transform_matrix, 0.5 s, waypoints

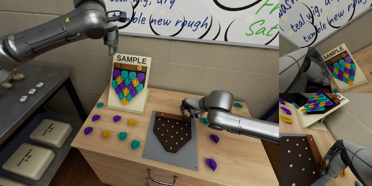R 596 -195 49, -1 -1 -100, 86 50 -1, 13, tips 15 30 134, 17 70 135, 7 48 68, -11 46 60. L 654 161 362, 0 0 -100, -100 0 0, 5, tips 17 -35 122, 19 -66 124, 7 -47 80, -11 -44 71. Base. Camera 138 7 634, 72 7 -69, 9 -100 0
right matrix: -0.505 0.863 -0.008 0.596 0.863 0.505 -0.009 -0.195 -0.004 -0.012 -1.000 0.049; gripper: 0.013; thumb: 0.015 0.030 0.134; index: 0.017 0.070 0.135; middle: 0.007 0.048 0.068; ring: -0.011 0.046 0.060
left matrix: 0.000 -1.000 -0.002 0.654 -1.000 0.000 0.001 0.161 -0.001 0.002 -1.000 0.362; gripper: 0.005; thumb: 0.017 -0.035 0.122; index: 0.019 -0.066 0.124; middle: 0.007 -0.047 0.080; ring: -0.011 -0.044 0.071
base: 0.000 0.000 0.000

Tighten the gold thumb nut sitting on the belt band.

right matrix: -0.930 0.368 -0.004 0.597 0.368 0.930 -0.002 -0.197 0.003 -0.004 -1.000 0.048; thumb: 0.015 0.030 0.133; index: 0.017 0.071 0.135; ring: -0.011 0.045 0.061
left matrix: 0.000 -1.000 -0.003 0.654 -1.000 0.000 0.001 0.161 -0.001 0.003 -1.000 0.362; thumb: 0.016 -0.034 0.121; middle: 0.007 -0.047 0.081
base: 0.000 0.000 -0.001
